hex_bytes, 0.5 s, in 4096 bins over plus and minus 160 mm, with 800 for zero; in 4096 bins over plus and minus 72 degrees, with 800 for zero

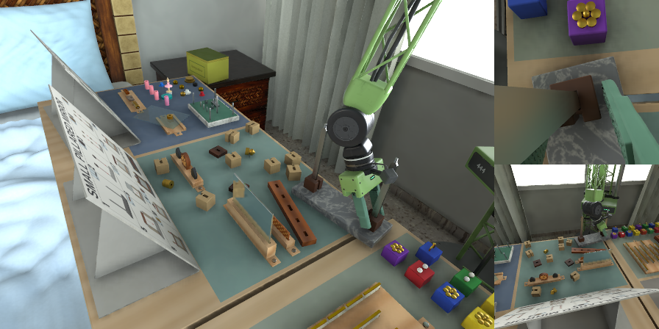R 323 547 539, 33 87 -36, -75 1 -66, 49. Base. Camera 585, 3 59 81, 100 -4 0

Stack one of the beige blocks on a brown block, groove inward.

80580553C800800800883800800800
